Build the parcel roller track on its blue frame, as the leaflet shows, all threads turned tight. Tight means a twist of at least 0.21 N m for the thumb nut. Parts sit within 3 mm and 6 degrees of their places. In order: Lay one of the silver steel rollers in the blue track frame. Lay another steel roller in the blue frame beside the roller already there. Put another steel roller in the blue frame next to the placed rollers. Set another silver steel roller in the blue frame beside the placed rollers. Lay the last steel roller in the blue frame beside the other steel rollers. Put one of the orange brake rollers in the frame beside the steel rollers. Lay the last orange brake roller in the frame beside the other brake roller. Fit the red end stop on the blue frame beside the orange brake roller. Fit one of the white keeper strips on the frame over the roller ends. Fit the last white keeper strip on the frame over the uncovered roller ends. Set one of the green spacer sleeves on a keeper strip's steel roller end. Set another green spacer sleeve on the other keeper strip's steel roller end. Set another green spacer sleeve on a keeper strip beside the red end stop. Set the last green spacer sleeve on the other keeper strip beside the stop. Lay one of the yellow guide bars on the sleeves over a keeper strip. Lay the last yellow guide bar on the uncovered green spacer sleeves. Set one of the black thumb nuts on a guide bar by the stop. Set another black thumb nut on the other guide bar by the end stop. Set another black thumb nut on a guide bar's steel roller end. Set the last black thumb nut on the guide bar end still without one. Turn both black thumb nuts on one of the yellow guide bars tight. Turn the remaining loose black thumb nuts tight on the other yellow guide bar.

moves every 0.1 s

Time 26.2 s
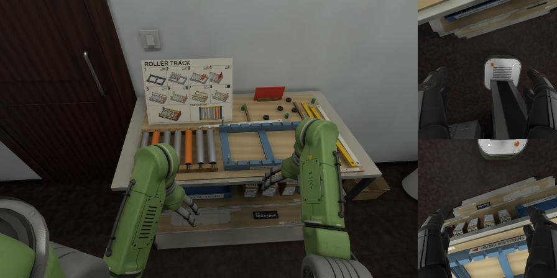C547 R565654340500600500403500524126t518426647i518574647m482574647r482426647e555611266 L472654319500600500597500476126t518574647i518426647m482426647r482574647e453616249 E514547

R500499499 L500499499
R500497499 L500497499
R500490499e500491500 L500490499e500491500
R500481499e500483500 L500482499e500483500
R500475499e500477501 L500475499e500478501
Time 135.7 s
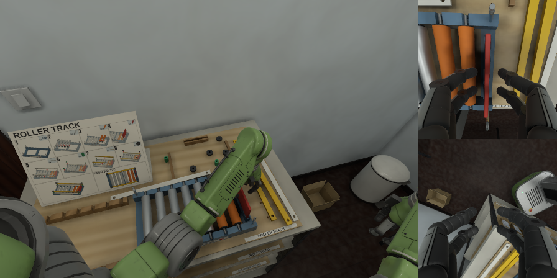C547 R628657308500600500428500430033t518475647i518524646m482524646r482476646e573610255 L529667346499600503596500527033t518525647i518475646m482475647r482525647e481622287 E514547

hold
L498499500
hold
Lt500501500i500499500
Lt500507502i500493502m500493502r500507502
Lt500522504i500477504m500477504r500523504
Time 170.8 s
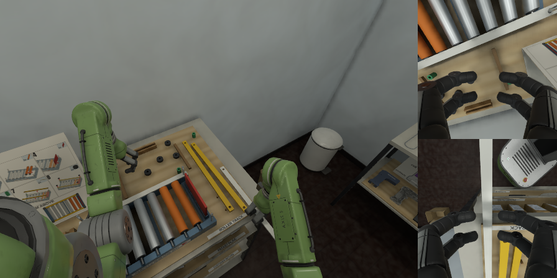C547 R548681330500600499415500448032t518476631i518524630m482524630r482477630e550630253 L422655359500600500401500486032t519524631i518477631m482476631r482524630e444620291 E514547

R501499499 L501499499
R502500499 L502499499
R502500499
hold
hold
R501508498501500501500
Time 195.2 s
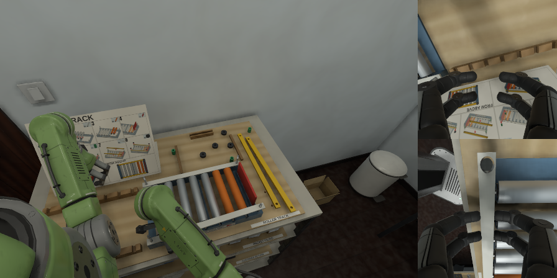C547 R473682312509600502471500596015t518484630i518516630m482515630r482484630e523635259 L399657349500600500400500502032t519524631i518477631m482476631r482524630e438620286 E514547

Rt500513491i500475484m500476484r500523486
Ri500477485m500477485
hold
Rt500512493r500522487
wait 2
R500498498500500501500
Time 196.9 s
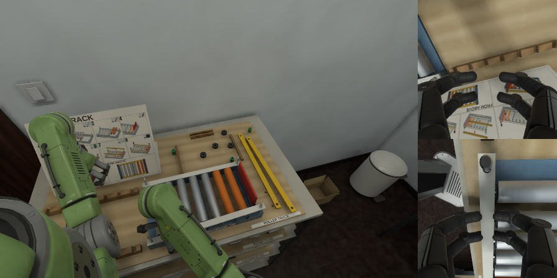C547 R474681310506600501472501596014t518485630i518515631m482515631r482485630e525636257 L400657348500600500400500502032t519524631i518477631m482476631r482524630e438620285 E514547

hold
hold
hold
hold
R501498498500500501500
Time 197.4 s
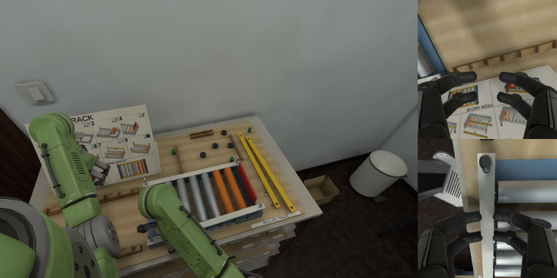C547 R473682311506600501472501596014t518485630i518515630m482514630r482485630e524636258 L400657348500600500400500502032t519524631i518477631m482476631r482524630e438620286 E514547

R501497498500500502500
R501496498500500503500
R501494498501500504500
R500492498503499505500
R500491498505499505500t500513491r500522486
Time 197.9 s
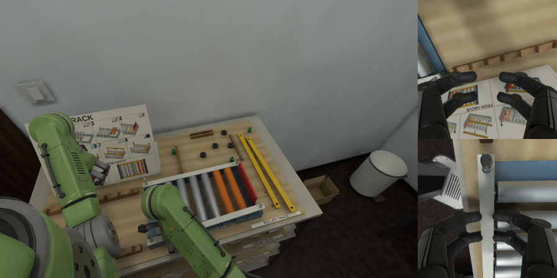C547 R473681311503600502472499596014t518485630i518515631m482514630r482485630e526637257 L400657348500600500400500502032t519524631i518477631m482476631r482524630e438620286 E514547

R500490498507499505500
R500489498504500504500
R500489498497500502500
R500490499490500499500
R499490499487500498500
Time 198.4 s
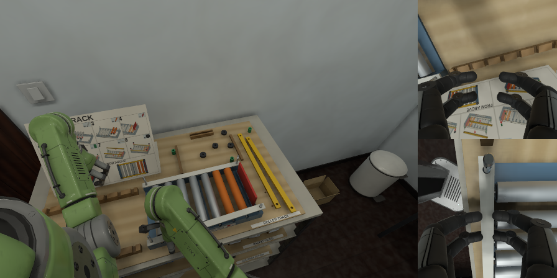C547 R473681311500600500472500596014t518485630i518515631m482515631r482485630e527637257 L400657348500600500400500502032t519524631i518477631m482476631r482524630e438620286 E514547

R499490499491501499500
R499490499502500501500
R499490499511499504500
R499490499514499505500
R499490499510500504500
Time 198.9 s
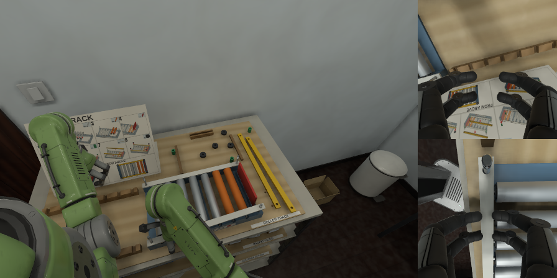C547 R473680310498600501471499596013t518485630i518515632m482514631r482485632e528638256 L400657348500600500400500502032t519524631i518477631m482476631r482524630e438620285 E514547

R499490500500500500500
R499490500492500498500i500476481r500522483
R499490500488501497500
R499490500491501498500
R500490499501500501500
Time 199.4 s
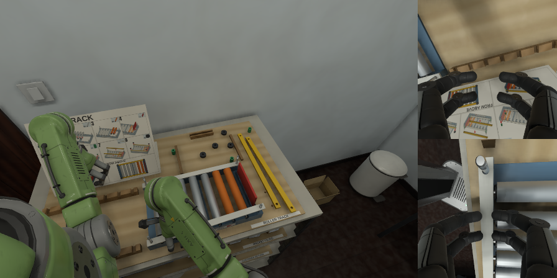C547 R473680310501600492473508596013t518485631i518514632m482514631r482485631e525635260 L399657348500600500400500502032t519524631i518477631m482476631r482524630e438620286 E514547

R500491499508499503500
R500491499507499503500
hold
hold
R500494499
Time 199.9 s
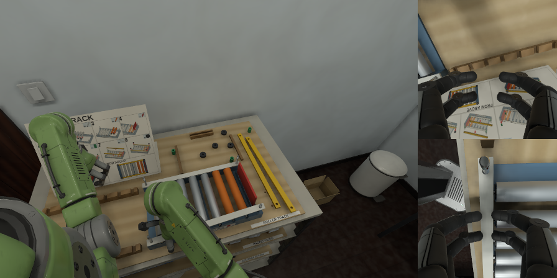C547 R473680311499600499472501596013t518485631i518514633m482514631r482485631e526637258 L400657348500600500400500502032t519524631i518477631m482476631r482524630e438620286 E514547

R501496498
R501498498
R501499498
hold
R501499498
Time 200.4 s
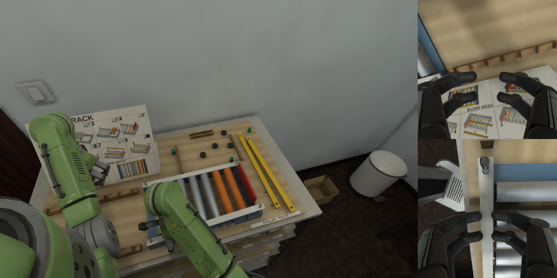C547 R473680311499600499472501596013t518485631i518514632m482514630r482485630e526637258 L399657348500600500400500502032t519524631i518477631m482476631r482524630e438620286 E514547

hold
hold
R501499499500500500500
hold
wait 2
R501499499500500500500
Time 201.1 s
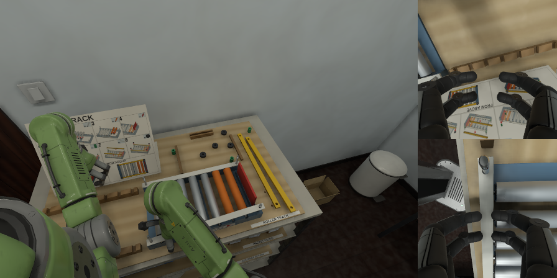C547 R473680311500600498472502596013t518485631i518514632m482514630r482484630e526637259 L399657349500600500400500502032t519524631i518477631m482476631r482524630e438620286 E514547

Ri500478482r500522485
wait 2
Rt500513491i500479484m500479486r500522486
Rt500506496i500489493m500489494r500511494
Rt500499500i500499500m500499500r500501500
Ri500501500m500501500r500499500
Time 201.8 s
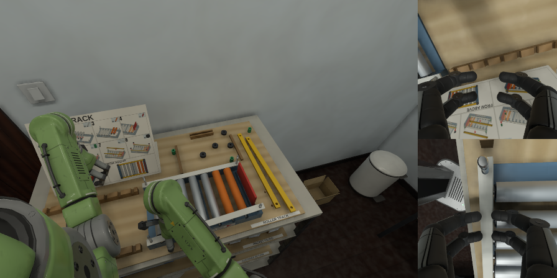C547 R473680311500600498472502596014t518484631i518514632m482514630r482484630e525636259 L399657349500600500400500502032t519524631i518477631m482476631r482524630e438620286 E514547

Rt500498500i500502500m500501500r500499500
R501500498t500498500i500502500m500501500r500498500
Rt500496500i500503499m500502499r500497500
Rt500495500i500508499m500508500r500493501
Ri500506499m500508500
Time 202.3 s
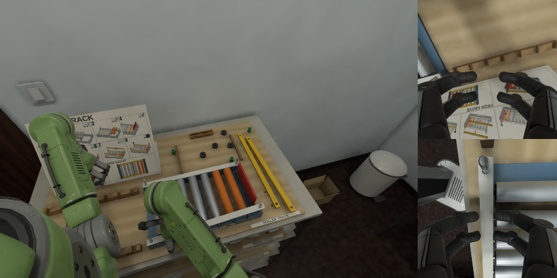C547 R473680311500600498472502596023t518480631i518519632m482518630r482480630e526637259 L399657349500600500400500502032t519524631i518477631m482476631r482524630e438620287 E514547

Ri500504499m500506500r500497500
Rm500501500
Rr500501500
Rt501500500
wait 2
R501496499501500501500
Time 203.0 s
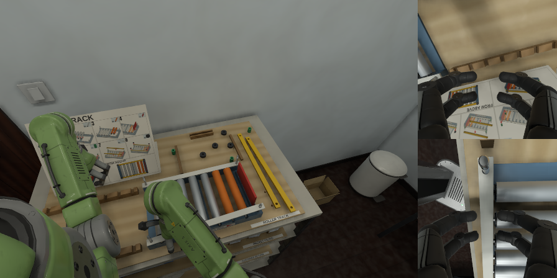C547 R473680311500600498472502596029t519477631i518522631m482522631r482477631e526637259 L399657349500600500400500502032t519524631i518477631m482476631r482524630e438620287 E514547

R501491498
R501486498501499501500
R501484498
R501488498
R500494499
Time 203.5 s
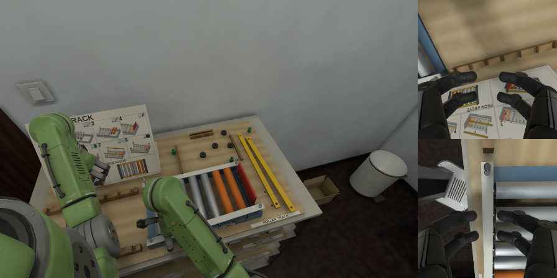C547 R473674311498600499471500596029t519477631i518522631m482522631r482478631e526635259 L399657349500600500400500502032t519524631i518477631m482476631r482524630e437620287 E514547

R500498499
hold
Ri500499500r500501500
R509498501t500505500i500495500m500495500r500505500
R520497504501500499500
R530496507501500498500i500495500m500495500r500505500
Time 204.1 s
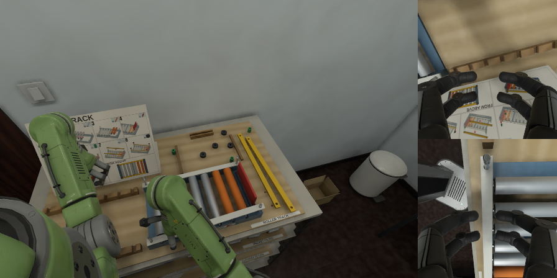C547 R476673312499600500471500596022t519481631i518519631m482519631r482481631e528635259 L400657349500600500400500502032t519524631i518477631m482476631r482524630e438620286 E514547

R535496509501500498500t500503500i500495500m500495500r500505500
R537496510501501498500i500495500m500495500r500505500
R537496510501500497500t500503500i500495500m500495500r500505500
R537495509500500497500t500503500i500495500m500495500r500505500
R537495509500500497500t500504500i500495500m500495500r500505500
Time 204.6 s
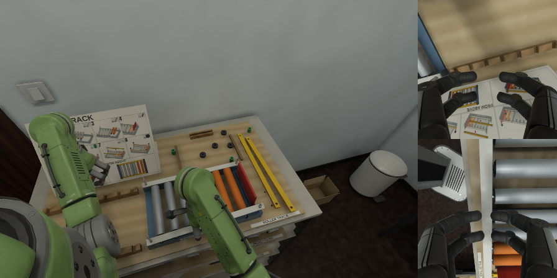C547 R495671318502600501471500596011t519485631i518512631m482512631r482488631e535634257 L399657349500600500400500502032t519524631i518477631m482476631r482524630e437620287 E514547

R536495510501500497500t500504500i500495500m500495500r500505500
R536496510501500497500t500504500i500495500m500495500r500505500
R537496509501500497500t500504500i500495500m500495500r500505500
R536497509501500497500t500505500m500496500
R533498509t500505500
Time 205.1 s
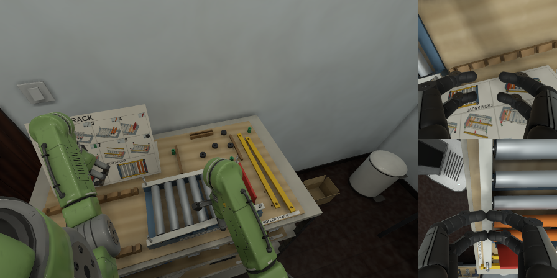C547 R514669323507600502471500596000t519491631i518506631m482507631r482493632e541632256 L399657349500600500400500502032t519524631i518477631m482476631r482524630e437620287 E514547

R530499507501500498500t500500499i500499499m500498499r500502499
R526501506t500502498i500495497m500495497r500506497
R522503505
R519503505m500495497
R519503504
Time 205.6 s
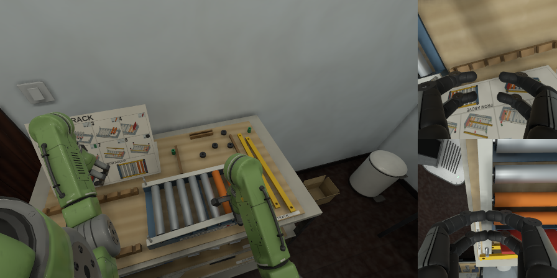C547 R526670327508600503471500596000t519492631i518505631m482506631r482494631e544633256 L399657349500600500400500502032t519524631i518477631m482476631r482524630e437620287 E514547

R518503504
R516503503
R512501502r500504497
hold
Rm500496497
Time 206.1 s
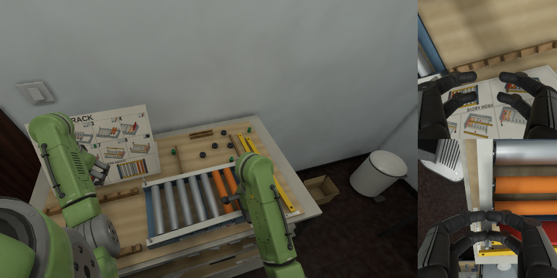C547 R534671329508600503471500596000t519492631i518505631m482506631r482494631e546634256 L399657349500600500400500502032t519524631i518477631m482476631r482524630e437620287 E514547

Rm500496498e500482497
Ri500497498
Rt500502499r500504498
Rm500497498r500503498
R501502499t500501499
R501504498
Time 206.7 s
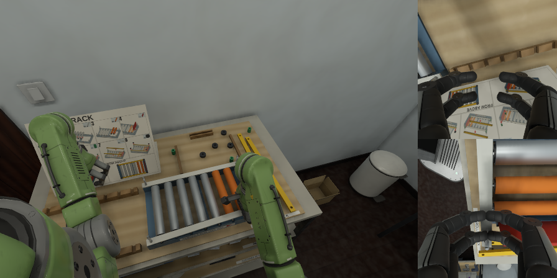C547 R534672329508600503471500596000t519492631i518505630m482506631r482494631e546634256 L399657349500600500400500502032t519524631i518477631m482476631r482524630e437620287 E514547

R501506498
R501507498
R501507499r500503498
R502509498t500509494i500487491m500486491r500514490
R502511498t500516489i500478482m500477482r500524481
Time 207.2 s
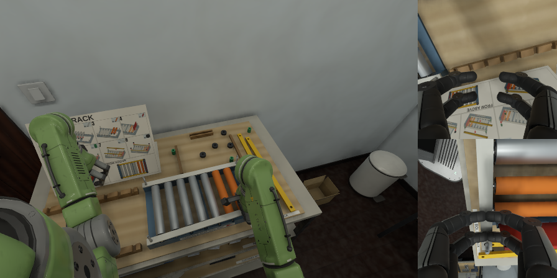C547 R534674330508600504471499596000t519493629i518504628m482505628r482494629e546636256 L399657349500600500400500502032t519524631i518477631m482476631r482524630e437620287 E514547

R502513499t500519487i500474478m500473478r500528477
R503515499
R503511500
R502505499t499517487
R501504497
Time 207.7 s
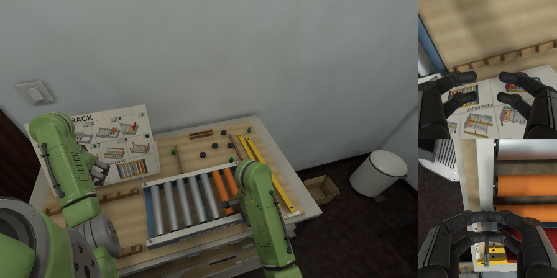C547 R534679329508600503471500596000t519494629i518504629m482505629r482495630e546638254 L399657348500600500400500502032t519524631i518477631m482476631r482524630e437620286 E514547

R501502497i500473477m500472477r500528476
R501502498r500528477
hold
R501501500t500515488i500476480m500475480r500525479
Rt500511491i500481485m500480484r500520484
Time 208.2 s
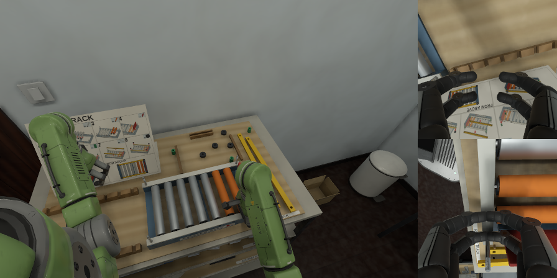C547 R535680329508600503471500596000t518494629i518504629m482505630r482495630e546638255 L399657349500600500400500502032t519524631i518477631m482476631r482524630e437620287 E514547

Rt500507494i500487490m500486489r500515489
Rt500502497i500493495m500492494r500509494
Rt500498500i500500499m500498498r500502498
Rt500498500i500501500m500500499r500500499
Ri500501500
hold
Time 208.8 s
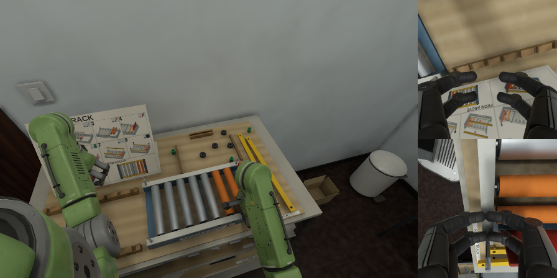C547 R535680329508600503471500596000t518490629i518505629m482507630r482494630e546638255 L399657349500600500400500502032t519524631i518477631m482476631r482524630e437620287 E514547

Rt500504497i500494496m500493495r500507495
R500497499t500511492i500484487m500483487r500517486
R500488499t500517487i500476478m500475478r500524477
R501478498t500512491i500482485m500481484r500519484
R501472498t501507495i500488491m500487490r500514490
R501472499t501503498i500493496m500492495r500508495
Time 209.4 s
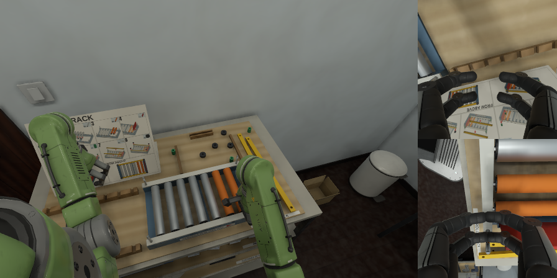C547 R535672329508600503471499596000t518493627i518503627m482505628r482495628e546635255 L399657349500600500400500502032t519524631i518477631m482476631r482524630e437620287 E514547

R500480499t500499500i500500499m500498499r500502498
R501489499t500496502i500504502m500502501r500498501
R501496499m500503501
Rt500498501
Rt500500501i500503502m500504502r500496502
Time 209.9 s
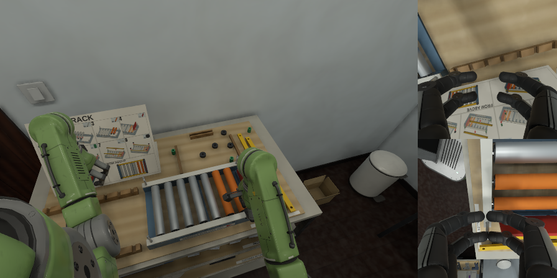C547 R535667329508600503471500596002t519489629i518507629m482508629r482493629e546631257 L399657349500600500400500502032t519524631i518477631m482476631r482524630e437620287 E514547

Rt500501501i500501502m500503502r500498502
Rt500502501i500500501m500501501r500499501e500493500 B500501501
Rt500503500i500499500r500501500e500493499 B499504508
Rt500503500i500498500m500498500r500502500 B498511519
Rt500503500m500501500r500500501 B497519533
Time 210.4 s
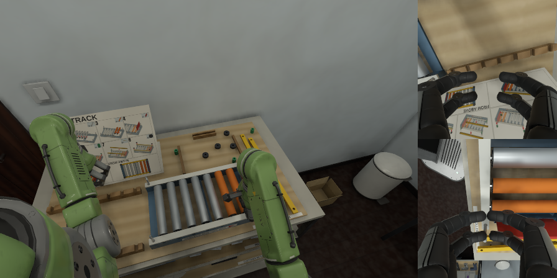C547 R534668329508600503471500596000t518492630i518507631m482510630r482491630e544630256 L398657349499600500400499502032t519524631i518477631m482476631r482524630e435621287 E514547

Rt500503500i500498500m500502500r500498500 B496527545
Rt500505496i500490493m500491494r500509493 B494533556
Rt500512490i500480484m500479486r500521484 B493539564
Rt500507494i500486490m500486492r500514491 B492542571
Rt500503498i500493496m500495498r500506498 B491545576
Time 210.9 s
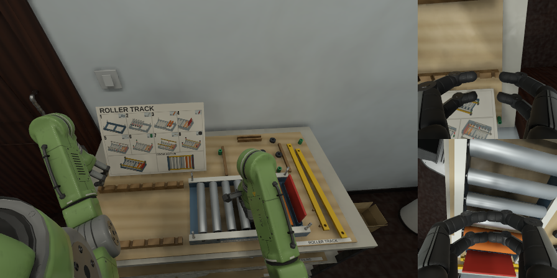C547 R534668329508600503471500596000t518494629i518505630m482507628r482495628e546630255 L399658348500600500400500502032t519524631i518477631m482476631r482524630e437621286 E514547

Rt500498500i500499499m500501501r500500501 B491545578
Ri500500499r500499501 B491545578
B491543575
B492541570
Rt500504498i500493496m500494497r500506496 B493537562
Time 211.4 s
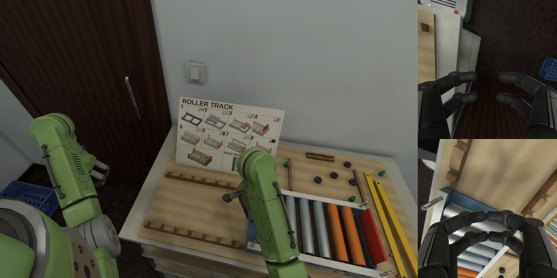C547 R535668329509600503471500596000t518492629i518506629m482508629r482493629e547630255 L399658348500600500400500502032t519524631i518477631m482476631r482524630e438621286 E514547

Rt500511493i500483488m500483489r500517488 B494531553
Rt500517487i500475479m500475480r500525479 B496525542
Rt500512491i500481485m500481486r500519486 B497517531
Rt500508494i500487490m500487491r500513491 B499510517
Rt500503497i500493494m500493495r500507495 B500504508
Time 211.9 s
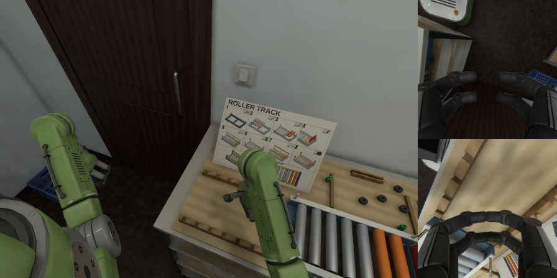C547 R536668329509600503471500596000t518494628i518504628m482506628r482495628e548631256 L400658348500600500400500502032t519524631i518477631m482476631r482524630e439621286 E514547

Rt500499500i500499499m500499499r500501499 B503506510
Rt500496501i500503501m500503501r500497501 B507511523
Ri500503501 B511519537
Rr500498501 B514526548
Rt500506497i500492495m500491495r500509495 B516532558
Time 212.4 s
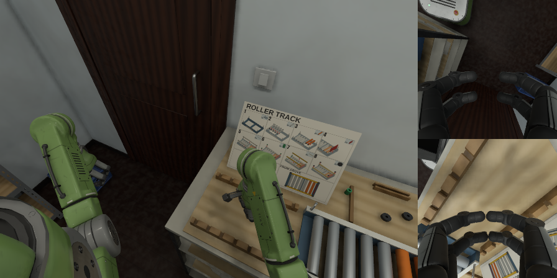C547 R533668330508600503471499596001t519490629i518507629m482509629r482493629e543631257 L398657349499600500400499502032t519524631i518477631m482476631r482524630e435621288 E514547

Rt500514491i500481486m500481486r500519486 B518536567
Rt500518487i500476480m500476480r500524480 B519539573
Rt500496503i500505503m500504503r500496503 B520541577
Rt500498503i500503503m500501503r500498503 B520542578
Rt500498503i500504503r500497503 B520541578
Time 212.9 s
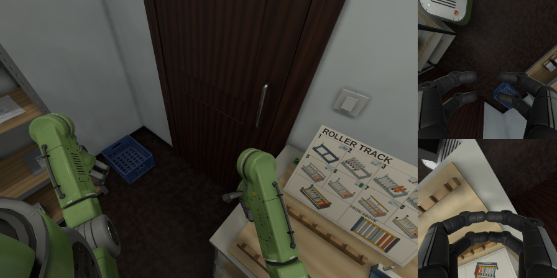C547 R534668329508600503471500596000t519492629i518505628m482507629r482495628e543630258 L399658348500600500400500502032t519524631i518477631m482476631r482524630e433621286 E514547

Ri500502502 B519540574
Rt500502501i500500501r500500501 B518537569
Rt500504496i500493494m500493494r500507494 B516532561
Rt500511491i500482486m500482486r500518486 B514526551
Rt500517485i500475477m500475477r500525477 B511521540
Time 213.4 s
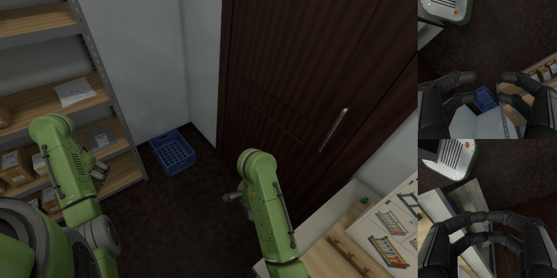C547 R535668328509600503471500596000t519494628i518505628m482506628r482494628e547630254 L400658348500600500400500502032t519524631i518477631m482476631r482524630e439621285 E514547

Rt500512491i500481485m500479484r500521484 B508515528
Rt500508494i500486490m500485490r500515489 B504507515
Rt500503497i500492494m500491494r500509494
Rt500499500i500498499m500497499r500503498
Rt500496502i500504502m500503501r500498501
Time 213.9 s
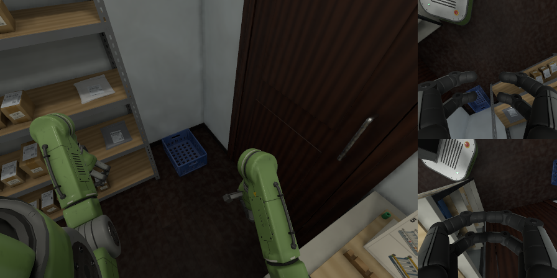C547 R535668329508600503471500596000t519493628i518505627m482506628r482494628e546631255 L400657348500600500400500502032t519524631i518477631m482476631r482524630e438621286 E514547

Rt500496502r500498501
hold
Rt500507495i500489493m500490493r500510493
Rt500516489i500479483m500479484r500520483
Rt500518487i500476480m500477480r500523480
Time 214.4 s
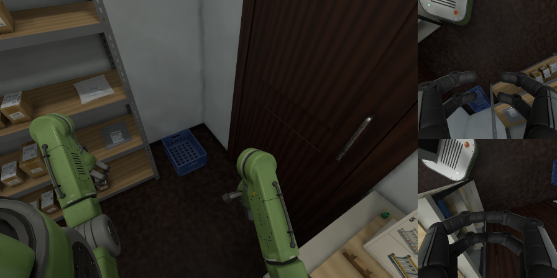C547 R535668329509600503471500596000t519493627i518504627m482506627r482495627e546630256 L399658349500600500400500502032t519524631i518477631m482476631r482524630e437621286 E514547

Rt499513491i500481485m500481485r500520484
Rt499509494i500485490m500486490r500515489
Rt499505497i500491494m500491494r500509494 E497500
Rt500500499i500497498m500497499r500504498 E479503
Rt500496502i500503502m500503502r500497502 E449506
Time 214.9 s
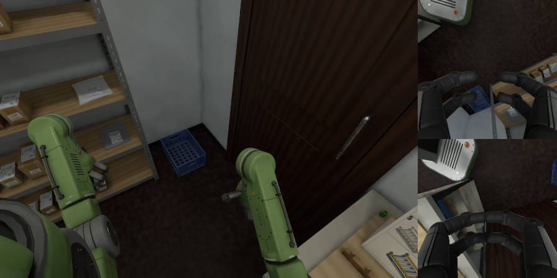C547 R533668330508600503470500595000t518493627i518505627m482506627r482495627e545630257 L397657347500600500400500500032t519524631i518477631m482476631r482524630e436621285 E513547

Rt500496502i500504502m500504502r500496502 E416510
E391513
Rt500499501i500501501m500501501r500499501 E382515
Rt500501500m500499500r500501500 E391514
Rt500502500i500498500m500498500r500502500 E419510
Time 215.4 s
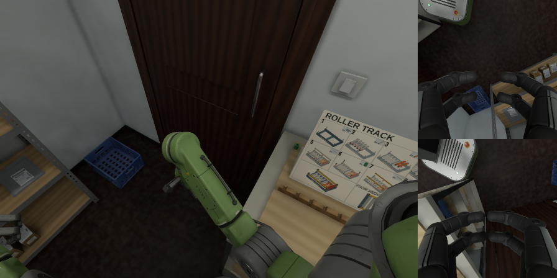C550 R487667335506600506431500572002t518490629i518508629m482509629r482491629e530630275 L358657290500600500410500456032t519524631i518477631m482476631r482524630e420620252 E487550

Rm500498500r500503500
Rt500502500m500498500
Ri500498500m500498500r500502500
hold
Rr500502499
Rt500501500m500498500
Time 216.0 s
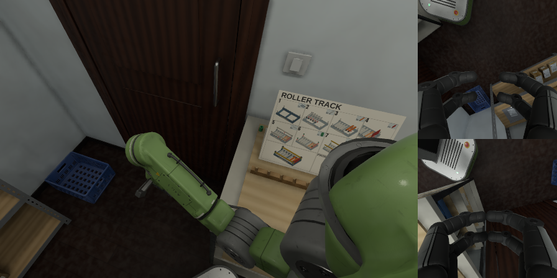C552 R465666330505600508417500555000t518492630i518506630m482507629r482494630e521629281 L349656258500600500422500437032t519524631i518477631m482476631r482524630e418619235 E474552

hold
R506500504499496500500i500500499m500499500r500501500
R515501513498488501500t500494501i500506501m500506501r500494501e506495503
R525502524496480502500t500487502i500514501m500514501r500486501
R534503533494473502500t500485501i500517501m500516500r500484500
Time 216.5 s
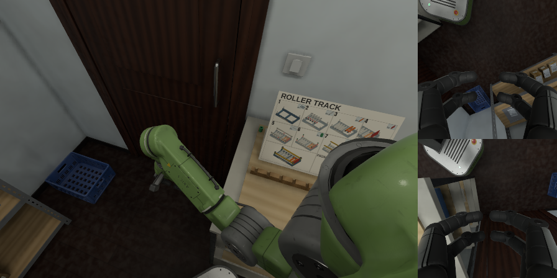C552 R472668337502600504407500536015t518483631i518514630m482515631r482486631e523629283 L349657258500600500422500437032t519524631i518477631m482476631r482524630e418620235 E474552

R539504537493469502500m500512500
R539503538493467501500r500493500
R539503539493467500500
R538503539493467499500
R538503538493467499500
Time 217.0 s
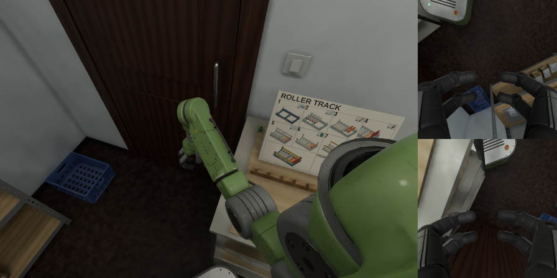C552 R490670355502600491401500484032t518476631i518524631m482524630r482476630e525622294 L349657258500600500422500437032t519524631i518477631m482476631r482524630e418620235 E474552

R538503538494467498500
R538503538495466496500
R538503538495466495500
R538503538495467495500
R538504537496467494500
